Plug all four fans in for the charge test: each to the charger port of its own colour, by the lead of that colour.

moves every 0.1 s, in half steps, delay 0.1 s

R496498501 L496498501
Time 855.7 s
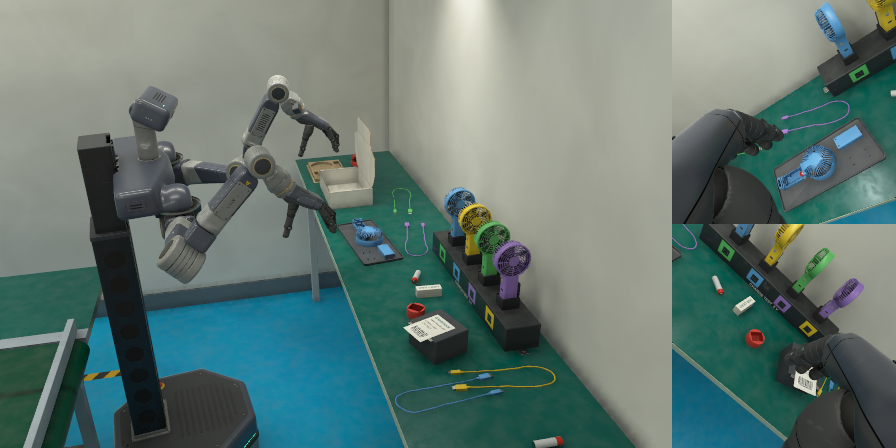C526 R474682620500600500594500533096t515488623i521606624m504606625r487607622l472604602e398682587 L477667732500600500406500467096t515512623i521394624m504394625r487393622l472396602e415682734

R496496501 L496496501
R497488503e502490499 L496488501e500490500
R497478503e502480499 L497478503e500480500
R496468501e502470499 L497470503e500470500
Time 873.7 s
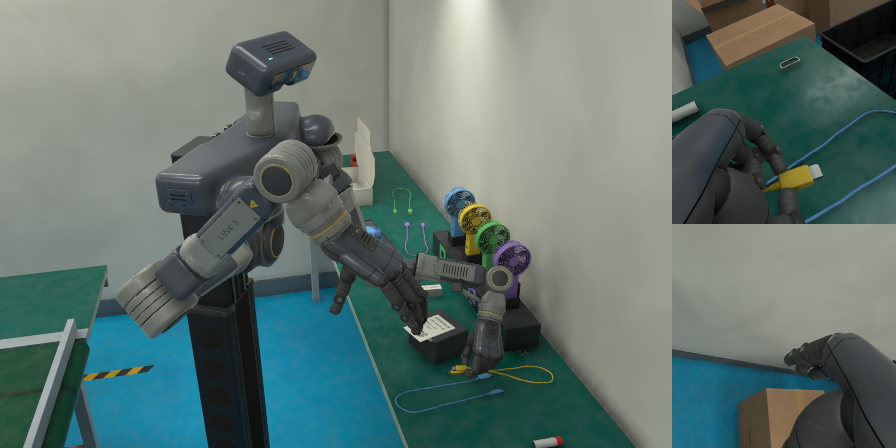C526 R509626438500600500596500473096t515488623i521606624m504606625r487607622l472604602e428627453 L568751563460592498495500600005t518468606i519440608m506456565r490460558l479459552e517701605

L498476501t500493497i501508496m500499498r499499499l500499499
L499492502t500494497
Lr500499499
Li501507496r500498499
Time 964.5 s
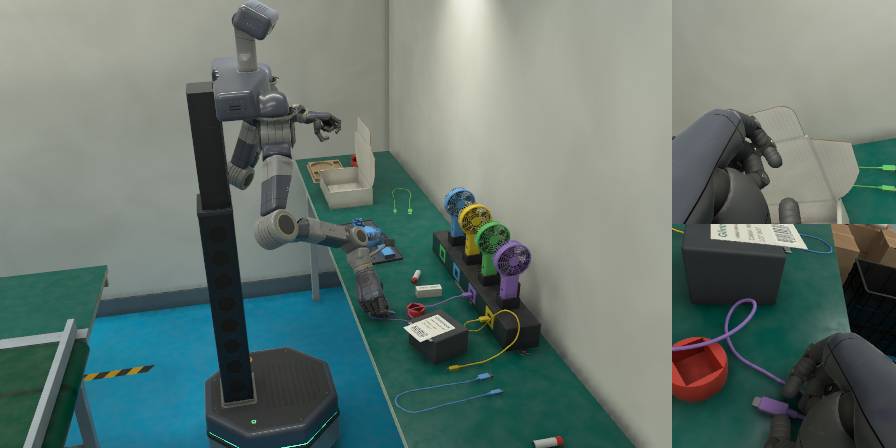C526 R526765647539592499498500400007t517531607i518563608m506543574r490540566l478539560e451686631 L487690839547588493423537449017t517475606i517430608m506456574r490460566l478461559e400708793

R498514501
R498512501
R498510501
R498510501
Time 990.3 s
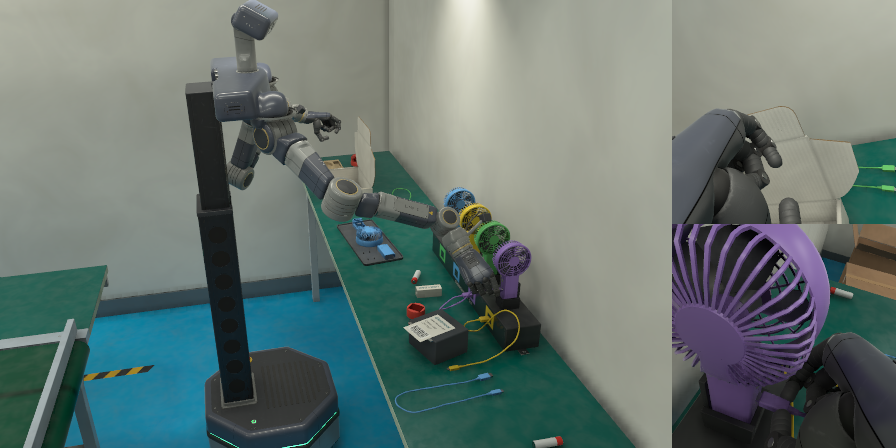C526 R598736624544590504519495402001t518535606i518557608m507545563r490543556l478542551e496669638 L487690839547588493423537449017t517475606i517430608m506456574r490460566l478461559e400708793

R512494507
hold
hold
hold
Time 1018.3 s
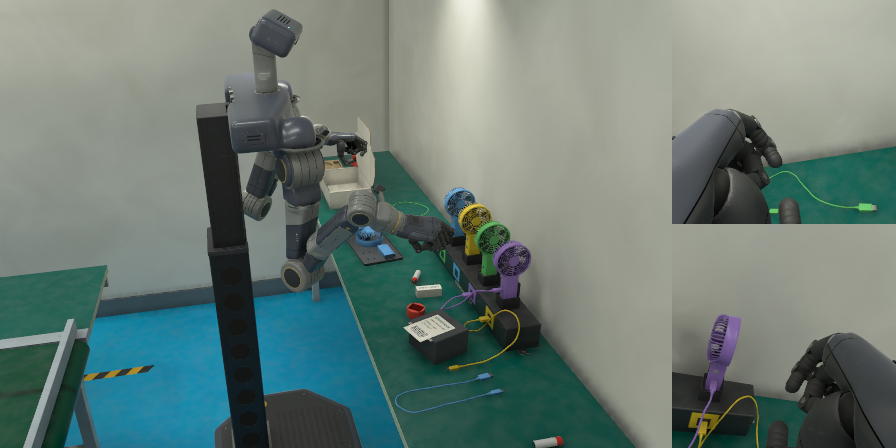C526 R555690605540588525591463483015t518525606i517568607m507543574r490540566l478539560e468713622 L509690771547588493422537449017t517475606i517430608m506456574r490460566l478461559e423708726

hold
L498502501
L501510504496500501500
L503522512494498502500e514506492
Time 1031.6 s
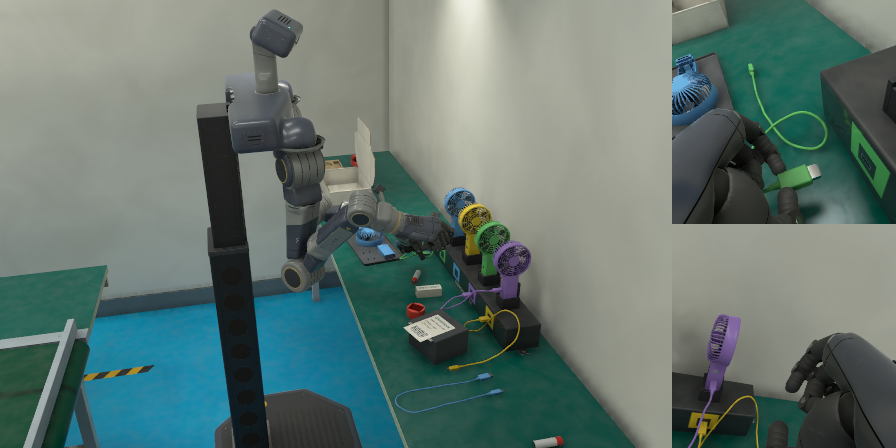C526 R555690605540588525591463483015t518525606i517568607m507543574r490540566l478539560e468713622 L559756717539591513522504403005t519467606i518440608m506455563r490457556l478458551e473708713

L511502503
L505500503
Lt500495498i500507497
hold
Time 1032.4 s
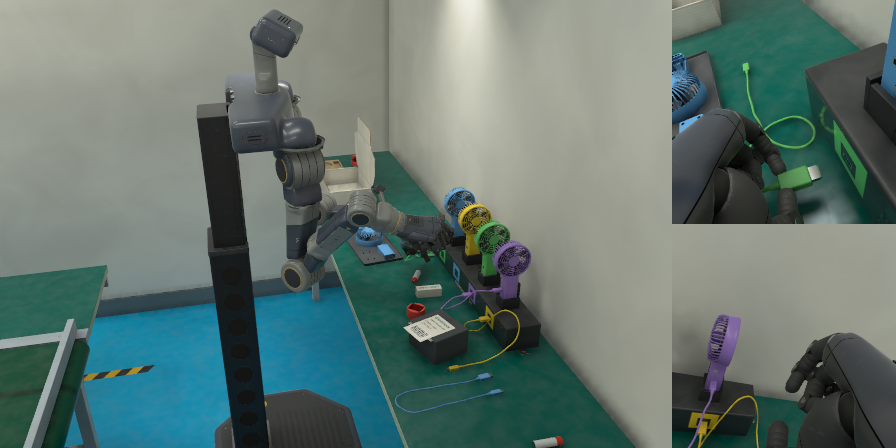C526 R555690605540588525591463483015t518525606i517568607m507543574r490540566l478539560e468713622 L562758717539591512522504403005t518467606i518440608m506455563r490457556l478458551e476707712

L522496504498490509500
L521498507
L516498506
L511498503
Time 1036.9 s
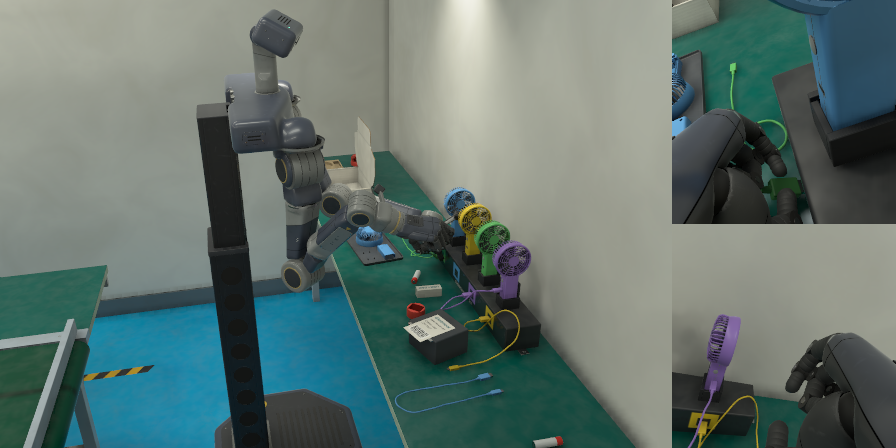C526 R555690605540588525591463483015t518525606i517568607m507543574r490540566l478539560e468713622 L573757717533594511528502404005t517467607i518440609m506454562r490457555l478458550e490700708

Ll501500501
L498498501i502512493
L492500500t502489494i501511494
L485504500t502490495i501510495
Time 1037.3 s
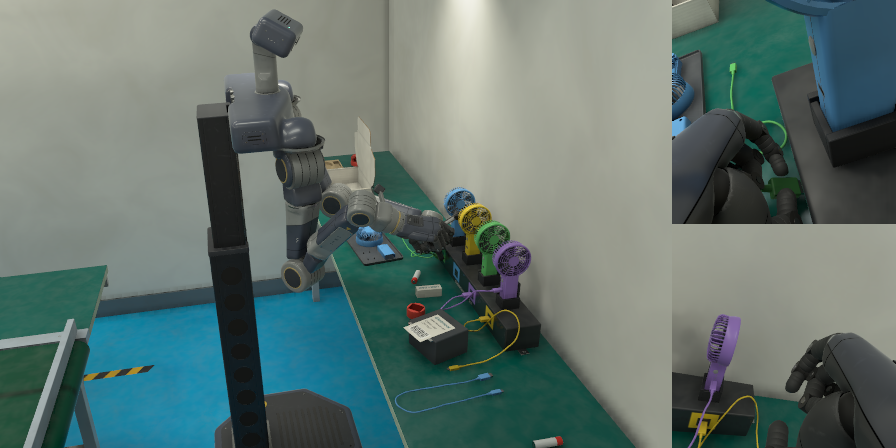C526 R555690605540588525591463483015t518525606i517568607m507543574r490540566l478539560e468713622 L573757717533594511528502404005t517467607i519440609m506455563r490457556l478458551e490700708

L480512504i501510495
L476516505t501491495i500509495
L476518505t501491496
L477518507
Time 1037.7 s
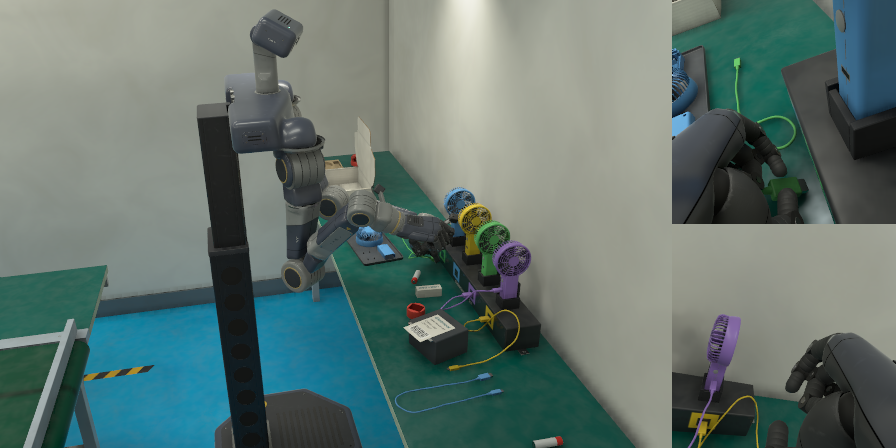C526 R555690605540588525591463483015t518525606i517568607m507543574r490540566l478539560e468713622 L569761718533594511528502404005t518468607i518440609m506455563r490457556l478458551e485702709

L481516505
L482516503t501492496i502508496
L484512501
L485510500
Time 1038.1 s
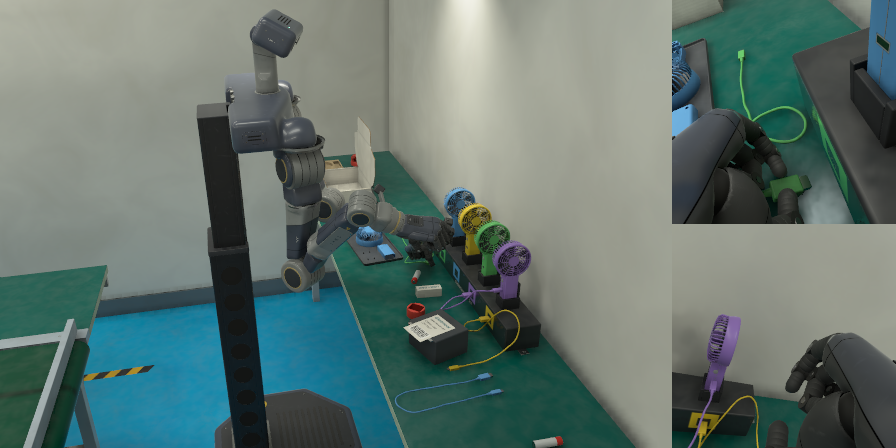C526 R555690605540588525591463483015t518525606i517568607m507543574r490540566l478539560e468713622 L565764719534594511528502404005t518468607i519441609m506455563r490457556l478458551e482704710

hold
L496500501
hold
hold
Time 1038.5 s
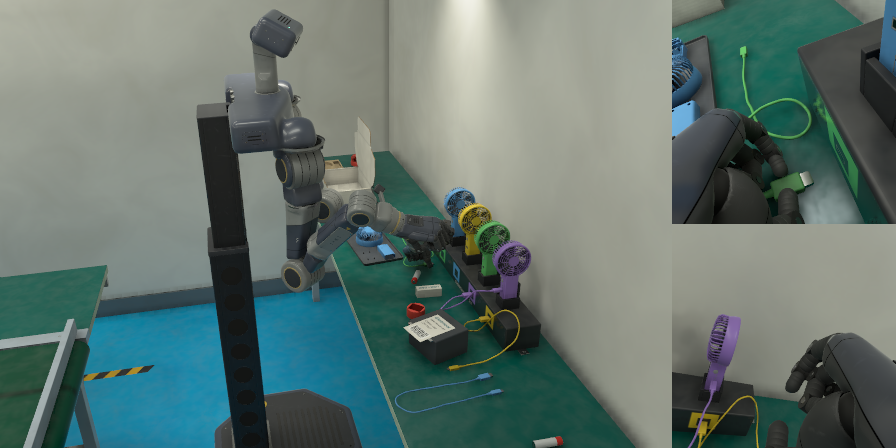C526 R555690605540588525591463483015t518525606i517568607m507543574r490540566l478539560e468713622 L564765718533594511528502404005t518468607i519441609m506455563r490457556l478458551e482705710

Lt500496498i500504498
Lt501500500i500501500
Lt500502500i500498500
Lt500503500i500497500
Lt500504500i500495500
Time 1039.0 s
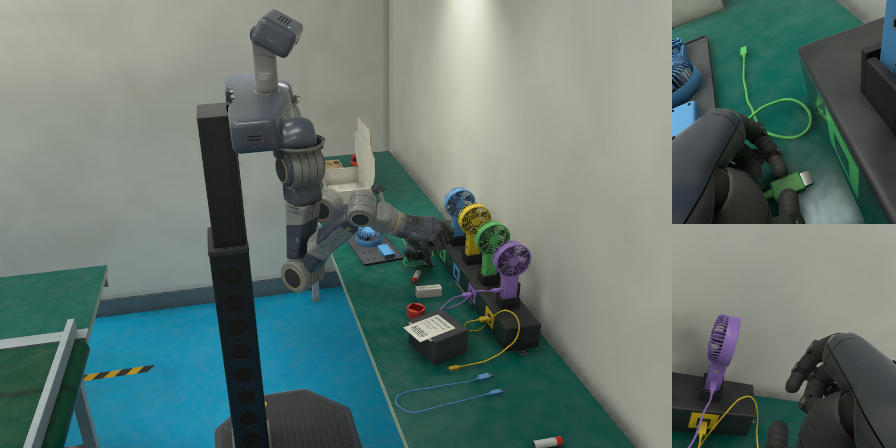C526 R555690605540588525591463483015t518525606i517568607m507543574r490540566l478539560e468713622 L564765718533594511528502404006t518469607i519440609m506455563r490457556l478458551e482705710

Lt499507500i499492499m500501503r500501502l500501501
Lt499505500m500501507r501504504l501503503
Lt499502499i499496499m500502507r500501504l501502505
Lm500500506r500503504
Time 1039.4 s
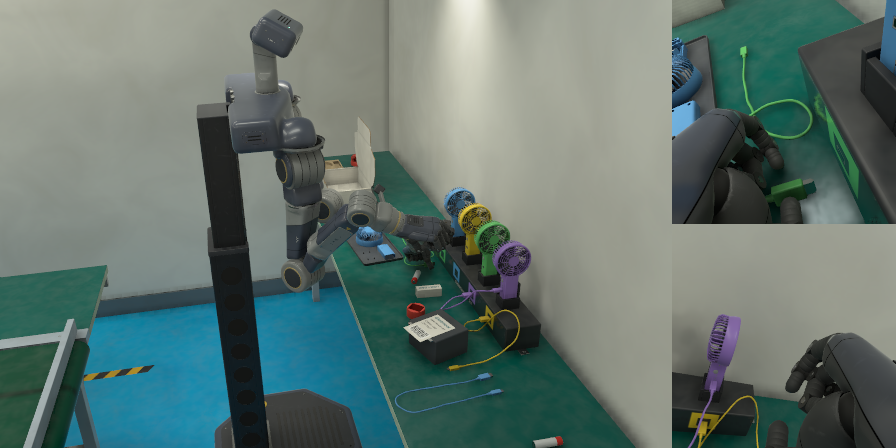C526 R555690605540588525591463483015t518525606i517568607m507543574r490540566l478539560e468713622 L564765718533594511528502404016t518476607i518432608m506456567r490459559l478460553e482705711

Lm500500505r500500506l500500502
L496500501t500499500l500500502
L491500498
L489498497m500500501r500500502l500500502
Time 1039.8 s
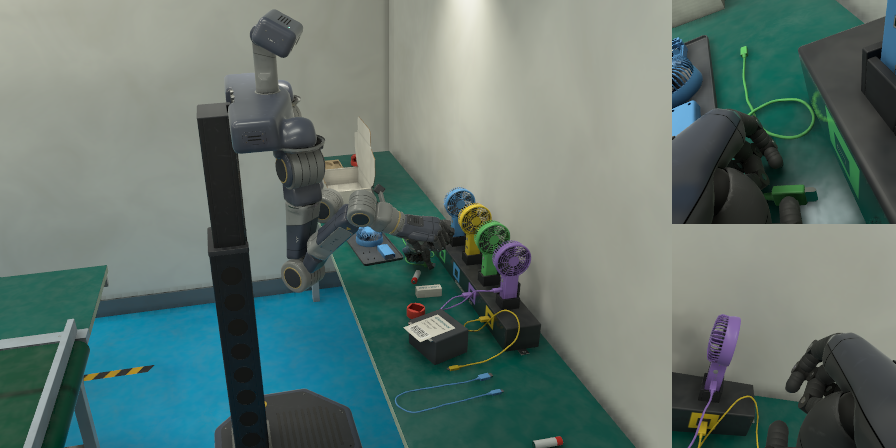C526 R555690605540588525591463483015t518525606i517568607m507543574r490540566l478539560e468713622 L564765718533594511528502404016t517475606i518432608m506457573r490460565l478461557e482705711

hold
Ll500500502
L499500502
Ll501500501
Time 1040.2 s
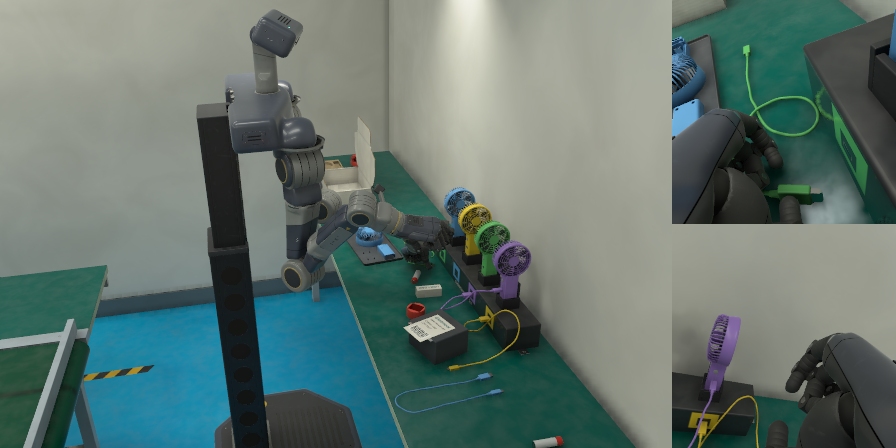C526 R555690605540588525591463483015t518525606i517568607m507543574r490540566l478539560e468713622 L563765718533594511528502404015t517474607i518432608m506457574r490460566l478461559e480705711

hold
hold
hold
hold
L501502496499508496500t500499500i500502500
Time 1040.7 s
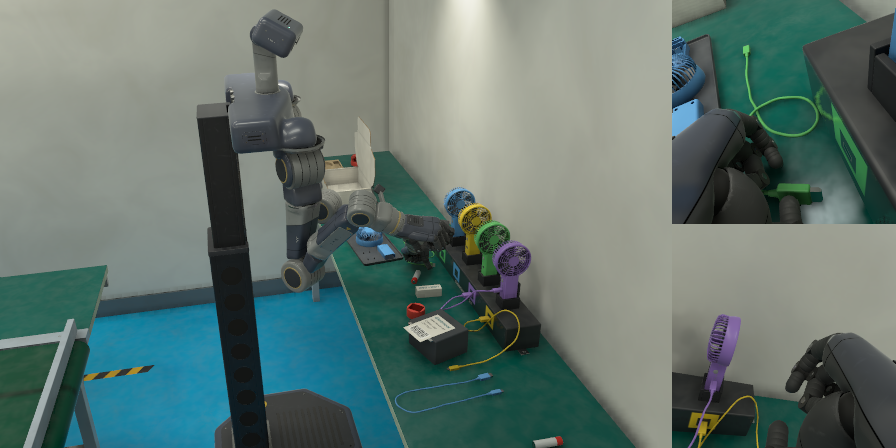C526 R555690605540588525591463483015t518525606i517568607m507543574r490540566l478539560e468713622 L563765718533594511528502404015t517474607i518432608m506457574r490460566l479461559e481705711

L504504493498514494500t500498499
L504506491498518494500t500495498i500504498m500500498r500500498l500500499
L504506493501520496500t500496500i500505500m500500501r499500500l500500501
L503504495501514496500m500500501r500500501l500500501
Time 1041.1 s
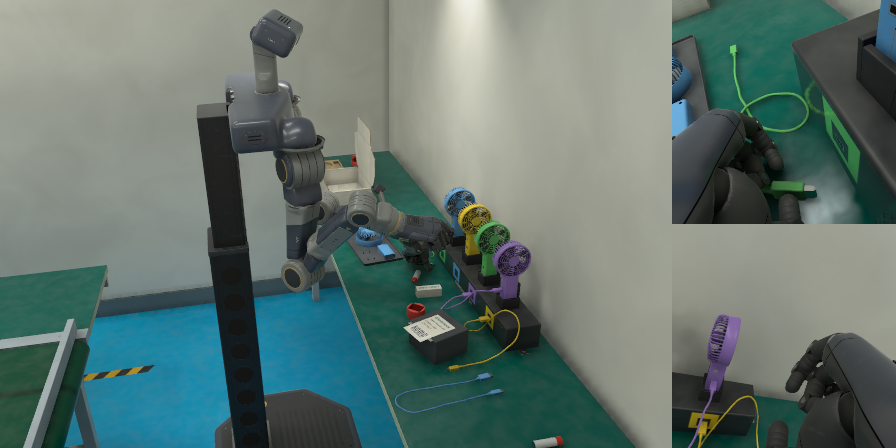C526 R555690605540588525591463483015t518525606i517568607m507543574r490540566l478539560e468713622 L564766716538592507517500401010t517471605i518435607m506457573r490460565l479461559e477707712

Lt500498501i500504501r500500501l500500501
Lt500498500
Lt500498500i501505500
Lt500497500i501505500
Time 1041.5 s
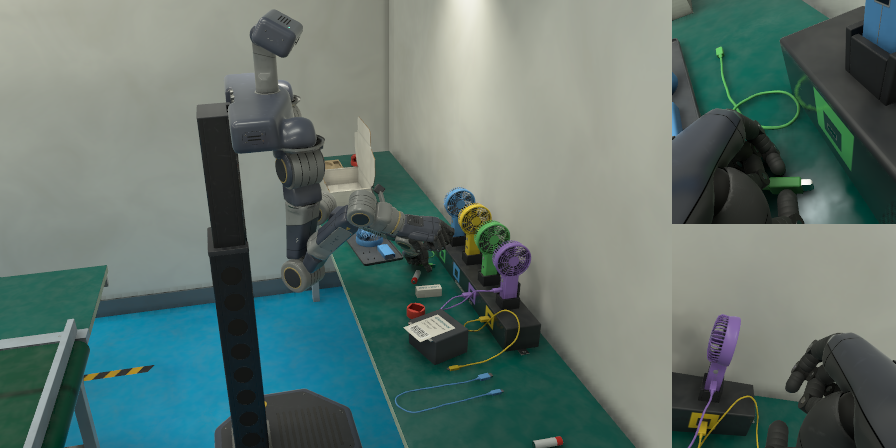C526 R555690605540588525591463483015t518525606i517568607m507543574r490540566l478539560e468713622 L565766716539592505513500401005t517468606i518439608m506457574r490460566l479461560e476708713

Lt500497500i501505500
Lt500497500i500505500
Lt500500499i500503500
Lt500498498i500503498m500500499r500500499l500500499
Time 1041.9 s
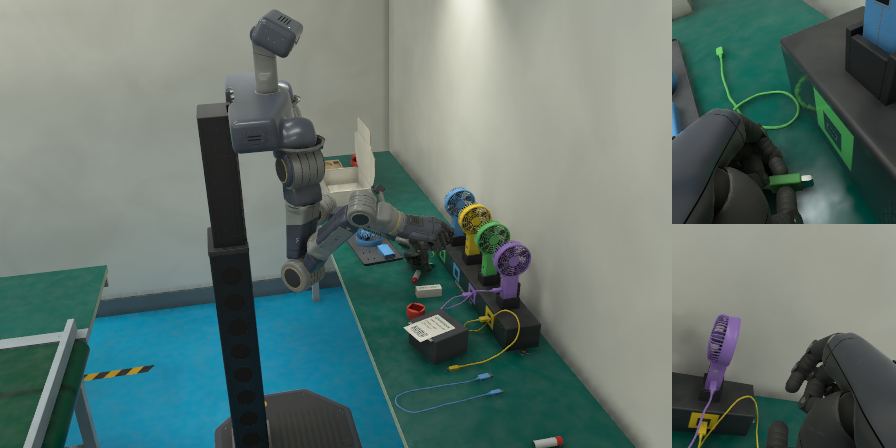C526 R555690605540588525591463483015t518525606i517568607m507543574r490540566l478539560e468713622 L565766716539592505513500401001t517466607i519444608m506457574r490460566l479461560e476708713

L498498501t501494496i501505496m500500497r500500497l501500497
Lt501491496i501507495
L499498502m500500497r500500497l501499497
L496498509499508498500t501491496i502509495m500500497r500500497l501500497
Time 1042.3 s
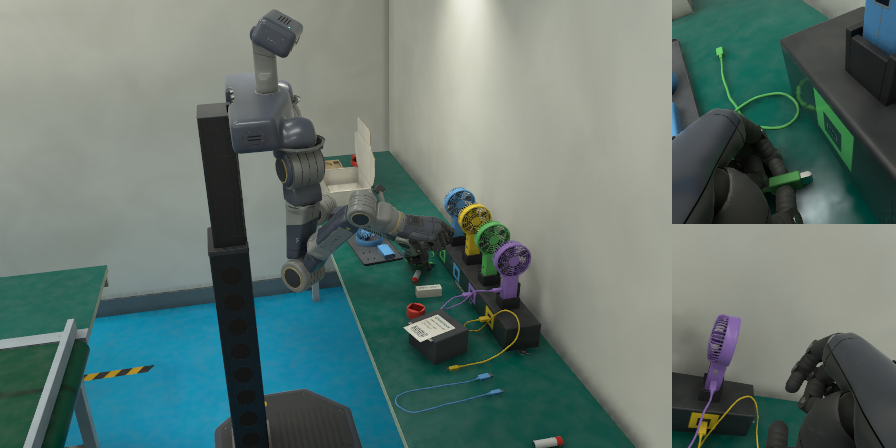C526 R555690605540588525591463483015t518525606i517568607m507543574r490540566l478539560e468713622 L565766716539592505513500401000t518465606i519445607m506457572r490460564l479461557e476708713

L497496518499516498500m500500497r500500497l500500498
L495498526499524498500m500500497r500500497l500500498
L495498533499530498500m500500497r500500497l500500498
L496500530499532498500
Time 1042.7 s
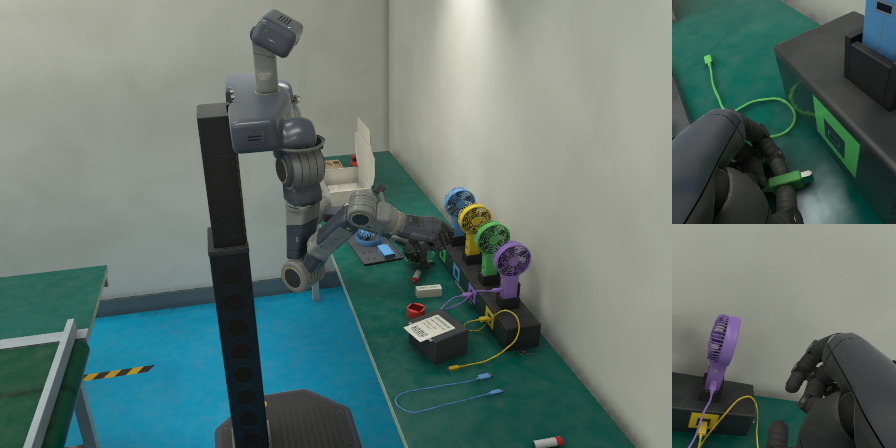C526 R555690605540588525591463483015t518525606i517568607m507543574r490540566l478539560e468713622 L565766719540592501502500400000t518465606i520445608m507457568r490460561l479460555e471710716

L497500526502530499500m500500497r500499497l500499498
L499500517502522499500
L498500509499512498500
L499500502499506498500m500499498r500499499l500499499
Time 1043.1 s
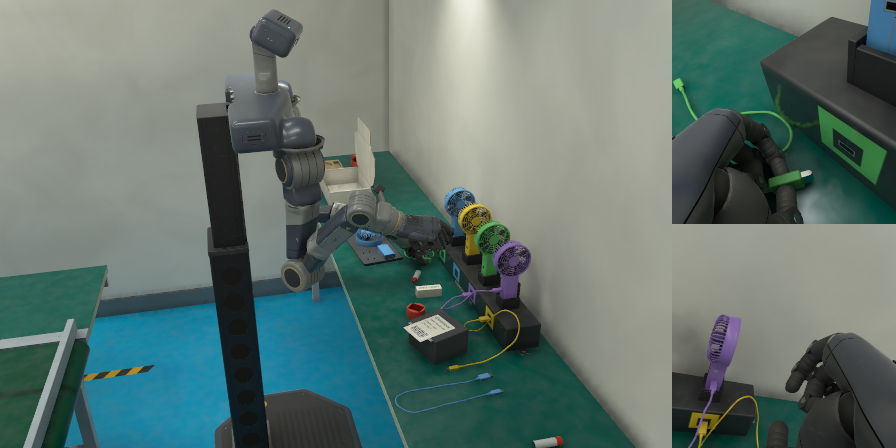C526 R555690605540588525591463483015t518525606i517568607m507543574r490540566l478539560e468713622 L564766724540591493481500402000t518465606i520445608m507457565r490459557l479460552e463712721

L498500501
hold
Lm500499499r499499499
hold
Lt500493497i500507497
L498500499500502500500t500498499i500502499r501500500
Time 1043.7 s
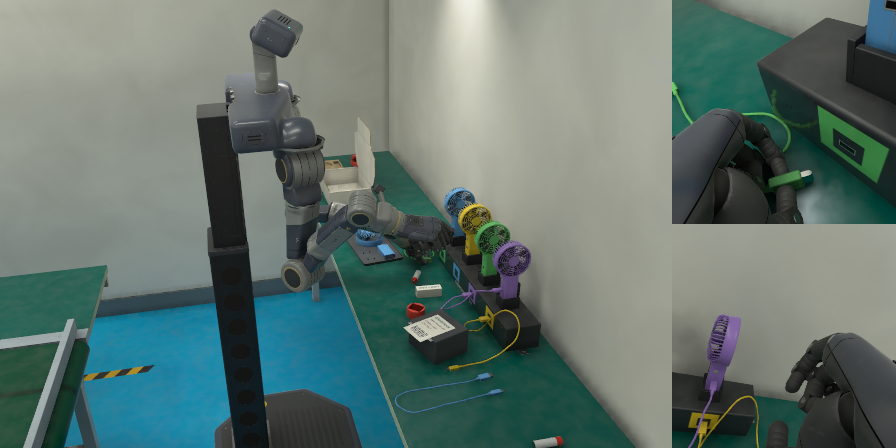C526 R555690605540588525591463483015t518525606i517568607m507543574r490540566l478539560e468713622 L564766724540591491478500402000t518465606i520445608m507455563r490458556l478459551e461712721

L497498497500504500500t500501500i500499500m500501501
L494498493500506500500t500502500i500498500
L493498491500508500500t500504500i500497500
L491498490500508500500t500505501i500496500
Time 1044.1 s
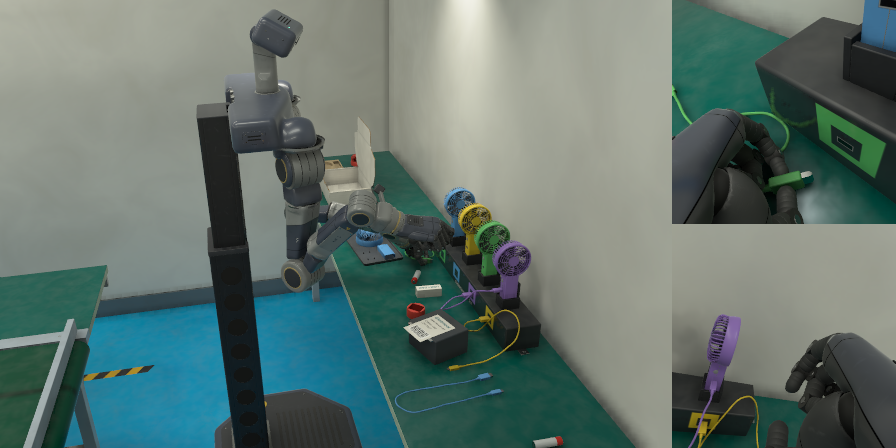C526 R555690605540588525591463483015t518525606i517568607m507543574r490540566l478539560e468713622 L564766723540591490476500403002t518466606i520444608m507456563r491458556l478459551e461712721

L491498490t499509501i499488499m500501505r499501504l500501504
L494498493500502500500t499506501i498490500m500501507l500501503
L497498497t499503499m500501507r499501507l501502506
Lt500500499m500500506
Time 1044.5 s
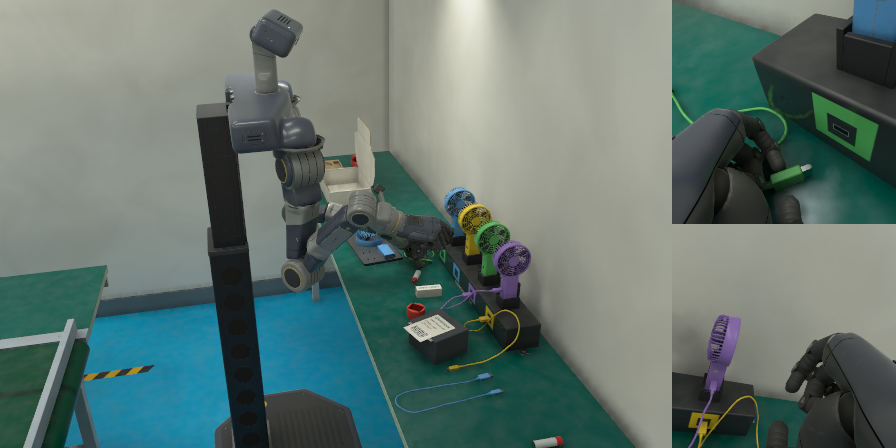C526 R555690605540588525591463483015t518525606i517568607m507543574r490540566l478539560e468713622 L563766721539591489472500404014t517475607i519434607m507457568r490459559l478459554e459713722

Lr500500504l500500503
Lr500500502l500500502
Lr500500502
Li500501500l501501502
L498492501t500497500i500503499l501500500
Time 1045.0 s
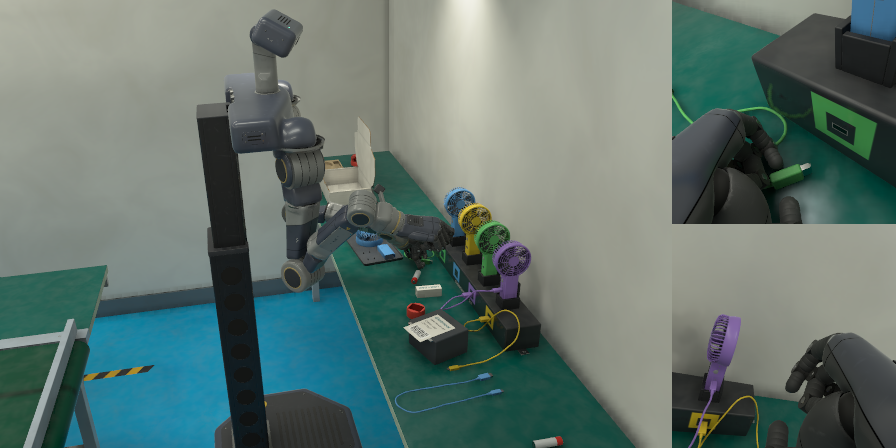C526 R555690605540588525591463483015t518525606i517568607m507543574r490540566l478539560e468713622 L562766721539591489472500404015t517475606i518432608m507457574r490460565l478461559e459713722

L496486501i500503500m500500501l500500501
L495486497i500502499l500499500
L495490491t500496499i500504499m500500498r500500498l500500498
L497496488t500501500i500501500m500499500r500501500l501500500
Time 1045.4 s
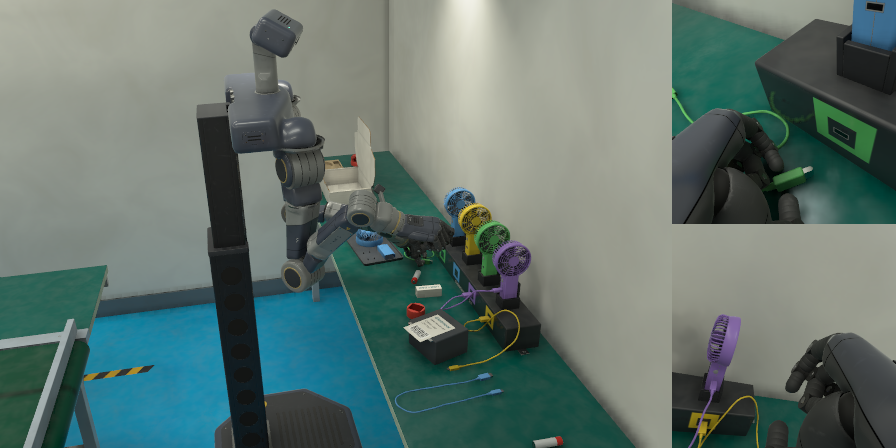C526 R555690605540588525591463483015t518525606i517568607m507543574r490540566l478539560e468713622 L562764721539591489472500404011t517472606i518435607m507457574r490459566l478461560e458713722

L495498491t500500499i500501500
L495500495t500501500i500499500r500500501l500500501
L494500502t500501500i500498500
Lt500502501i500496501
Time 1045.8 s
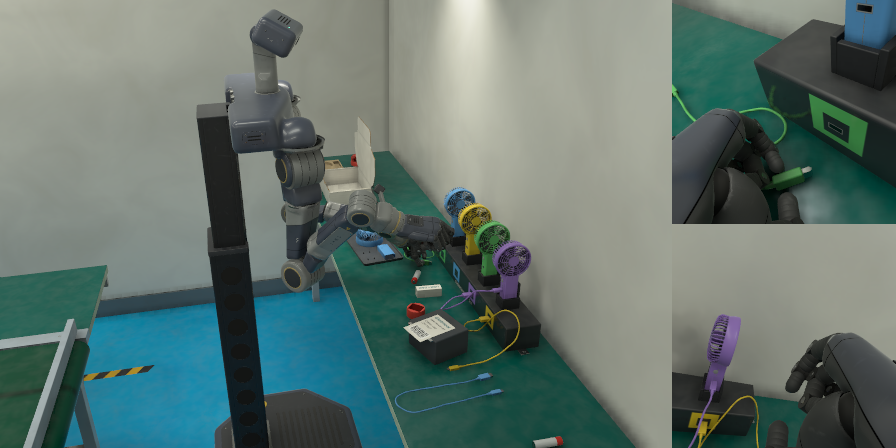C526 R555690605540588525591463483015t518525606i517568607m507543574r490540566l478539560e468713622 L562764719539591489472500404010t517472605i518436607m507456574r490460566l479461559e458713722

hold
hold
hold
L499504504t500499500i499501500
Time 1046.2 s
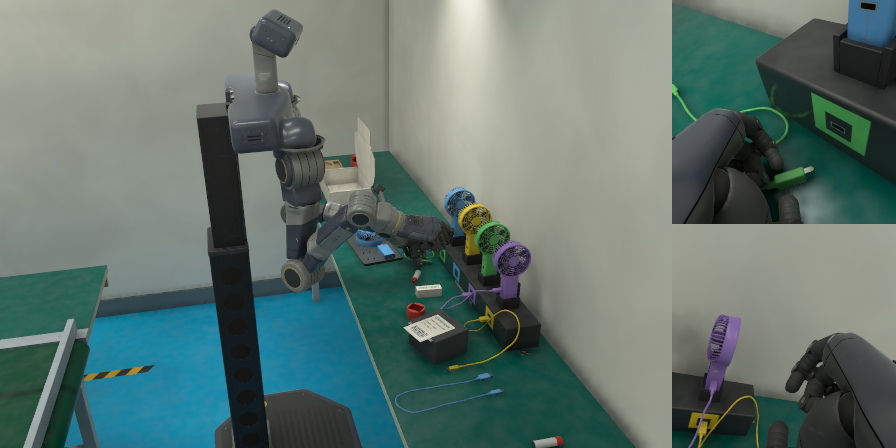C526 R555690605540588525591463483015t518525606i517568607m507543574r490540566l478539560e468713622 L561764719539591489472500404014t517473606i518432608m507456574r490460566l478461559e458713722

L500510506t500497499i500503499
L500510506t500497500i500504500
L501508504t500496500i500505500
L501506504i500504500
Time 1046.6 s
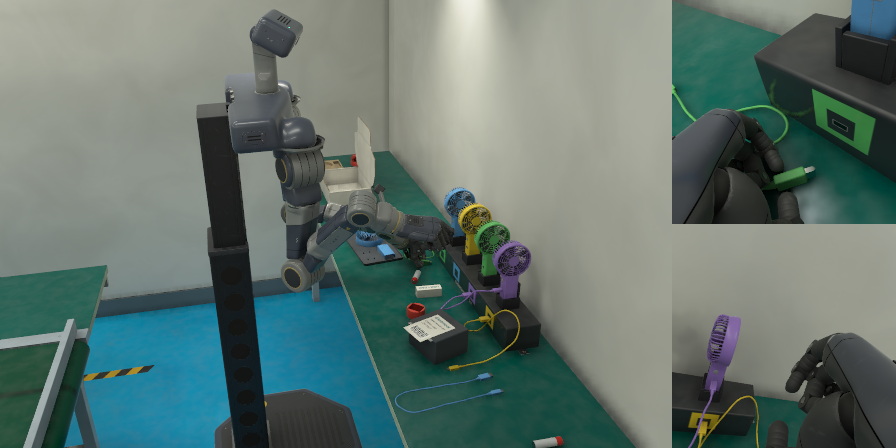C526 R555690605540588525591463483015t518525606i517568607m507543574r490540566l478539560e468713622 L562766720539591489472500404010t517471606i518435608m507456574r490460566l478461559e458713722

hold
L498498501t500501499i500502499
Lt501498498i501505498m500500498r500500498l501500498
Lt500497500i500505500m500501500r500500501l501500500
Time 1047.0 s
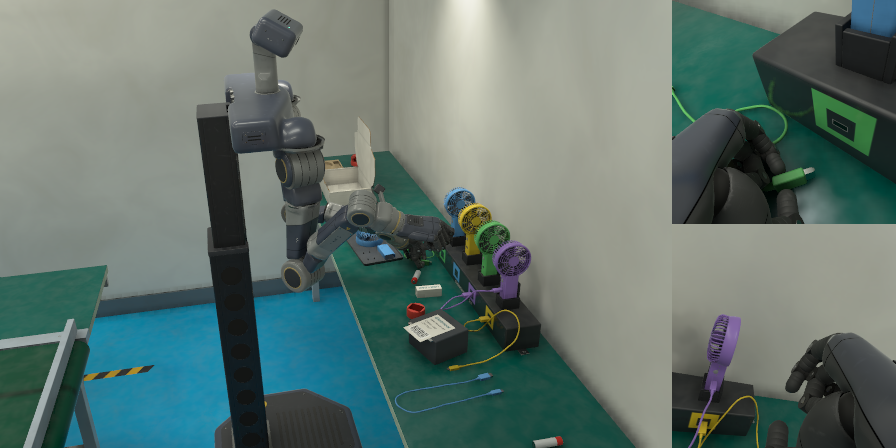C526 R555690605540588525591463483015t518525606i517568607m507543574r490540566l478539560e468713622 L562766720539591489472500404006t518469605i518440607m507456574r490460565l479461559e458713722

Li500504501r500500501
Lt499497501i500504501l500500501
L498500501t500497500i501505500
Lt500499500i500501500
Lt501499499i501503498r500500499
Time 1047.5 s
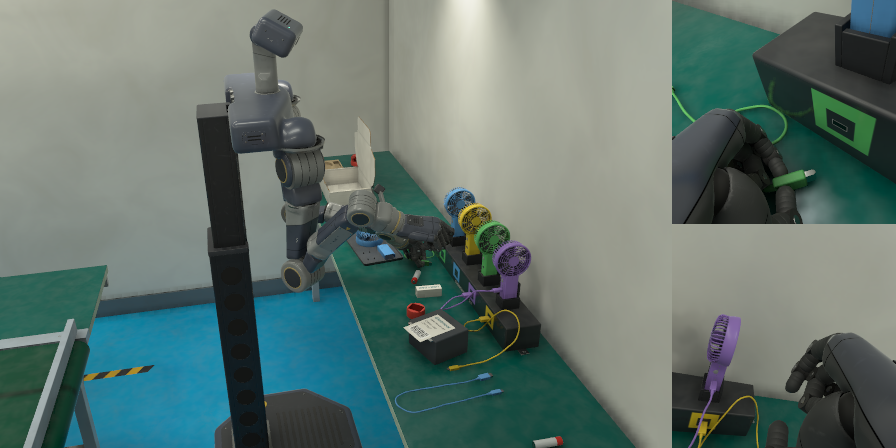C526 R555690605540588525591463483015t518525606i517568607m507543574r490540566l478539560e468713622 L562766720539591489472500404000t517465606i519444609m507457574r490460566l479461560e458713722

Lt501495497i501506496m500500497r500500497l500500497
Lt501492495i502509494l501500497
L500498508500492500500m500500497r500500497
L503496518500484500500t501491496i502509495m500500497r500500497l501499497
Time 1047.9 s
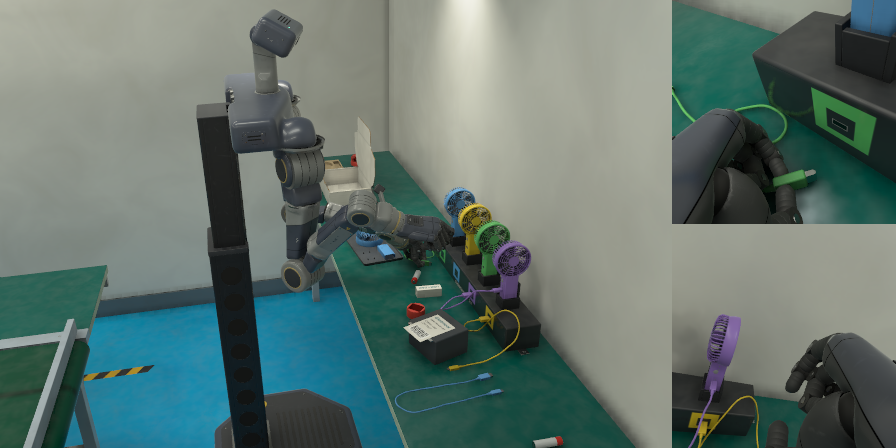C526 R555690605540588525591463483015t518525606i517568607m507543574r490540566l478539560e468713622 L562766721539591489473500404000t518465606i519445608m507457571r490460563l479461557e458713722

L505498524500480500500m500500497
L505500526500480500500i500509495m500500497r500500497l500500498
L504500520500486500500m500500497r500500497l500500498
L501500512500492500500t501493497i500507496r500500498
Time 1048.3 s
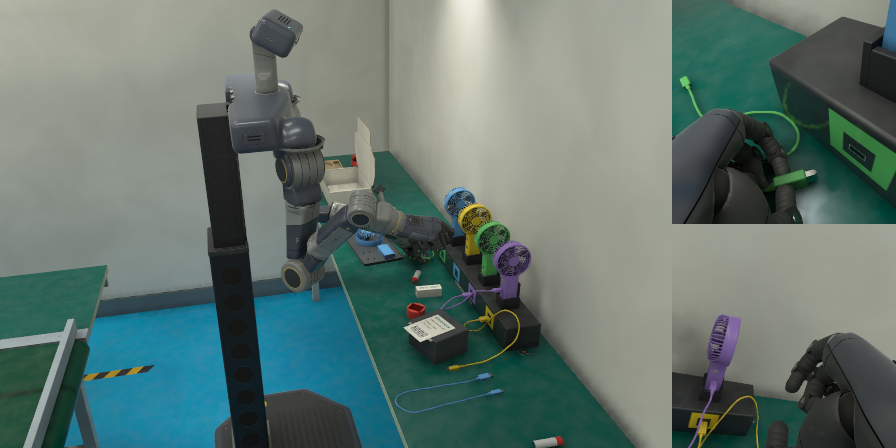C526 R555690605540588525591463483015t518525606i517568607m507543574r490540566l478539560e468713622 L563766726540591495487500401000t517465606i519445608m507457567r490460560l479460554e463712720

Lt501497499i502503498m500500501r500500501l500499500
Lt500501500i502500500l500500501
Lt500502500i501498500
Lt500504501i501496500
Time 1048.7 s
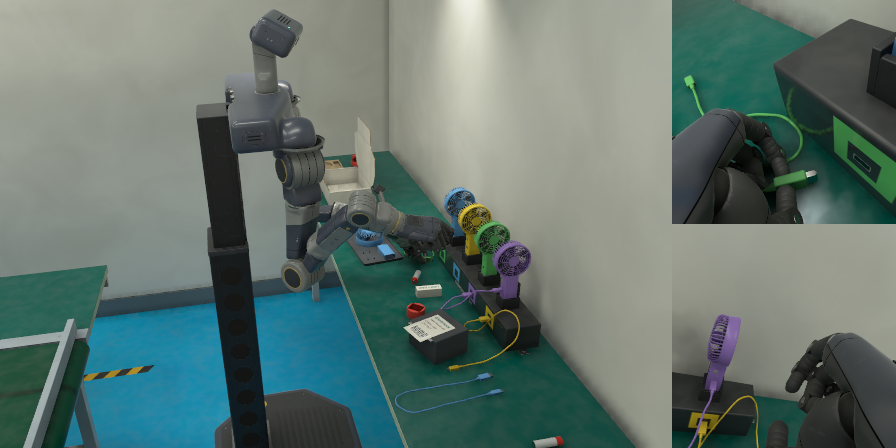C526 R555690605540588525591463483015t518525606i517568607m507543574r490540566l478539560e468713622 L563766727540591496489500401000t518466606i521444608m507457568r490460560l478460554e464712720

Lt500504500i501495500
Lt500506500i499492500m500500503r500500502l500500502
Lt500502500m500500504r500499504l501501503
Li497496500m500500505
